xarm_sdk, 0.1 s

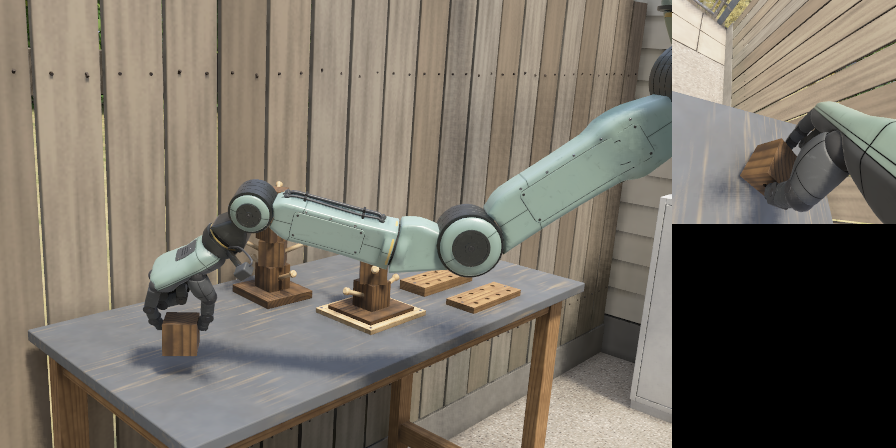R 604 593 95, 30 -16 -94, 50 87 1, 34, tips 19 19 149, 19 90 150, 8 53 76, -13 51 68. Camera -493 1048 569, 79 -56 -24, -57 -82 4
arm.set_servo_cartesian([603.6, 592.6, 95.1, 179.5, 19.9, 150.0])
arm.set_gripper_position(248)
arm.move_thumb(19.2, 19.2, 148.6)
arm.move_index(19.4, 90.3, 149.7)
arm.move_middle(7.9, 53.5, 76.3)
arm.move_ring(-13.3, 50.7, 67.9)

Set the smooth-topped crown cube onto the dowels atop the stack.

arm.set_servo_cartesian([607.1, 554.7, 116.4, 179.8, 20.0, 150.0])
arm.set_gripper_position(138)
arm.move_thumb(20.5, 38.6, 145.5)
arm.move_index(21.9, 70.7, 145.8)
arm.move_middle(7.9, 53.3, 76.3)
arm.move_ring(-13.2, 50.7, 67.9)
